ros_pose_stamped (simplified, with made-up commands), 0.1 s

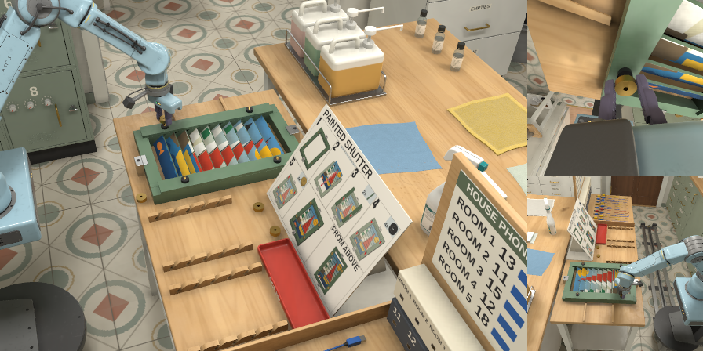R 573 108 915, 0 0 -100, 46 -89 0, 27. Base. Camera 329 -1312 1968, 28 69 -67, 93 -36 2
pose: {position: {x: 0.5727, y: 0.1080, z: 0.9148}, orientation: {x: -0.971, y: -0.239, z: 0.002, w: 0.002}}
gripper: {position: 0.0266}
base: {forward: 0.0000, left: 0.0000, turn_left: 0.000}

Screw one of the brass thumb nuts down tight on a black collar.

pose: {position: {x: 0.5727, y: 0.1080, z: 0.9108}, orientation: {x: -0.971, y: -0.239, z: 0.001, w: 0.002}}
gripper: {position: 0.0004}
